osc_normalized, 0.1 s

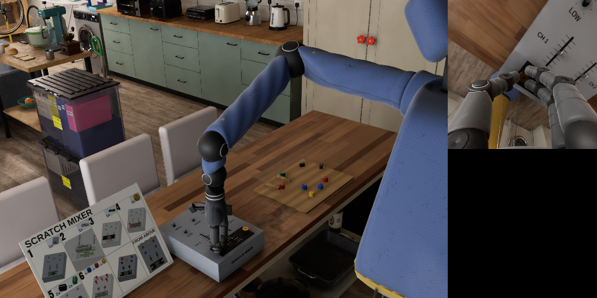R 639 157 108, 0 0 -100, 56 -83 0, 9, tips 0 -16 177, 15 14 178, -15 15 178. Base. Camera -265 1044 1087, 62 -64 -45, -74 -68 -5

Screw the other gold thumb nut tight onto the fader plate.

[0.002, 0.002, -0.001, 0.002, 0.001, -0.125, 1.00, 0.000, 0.000, 0.000, 0.000, 0.000, 0.000, 0.000, 0.000, 0.000, 0.000, 0.000, 0.000]
